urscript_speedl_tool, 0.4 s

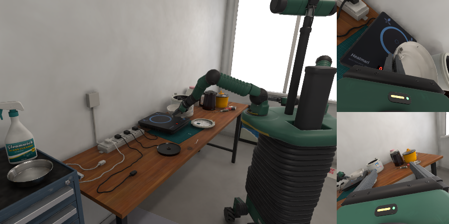R 851 493 1793, -67 8 74, 74 15 66, 110. L 58 607 1696, -55 68 48, 32 -36 88, 7. Base. Camera 748, 1 33 94, 100 -2 0

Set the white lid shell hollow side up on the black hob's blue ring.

speedl(in_tool([0.000, 0.000, 0.000, 0.00, 0.00, 0.00]), a=5) # right
rq_move(0) # right
speedl(in_tool([0.180, -0.100, 0.128, 0.26, 0.14, -0.28]), a=5) # left
rq_move(254) # left
set_base([0.000, 0.000, 0.000])
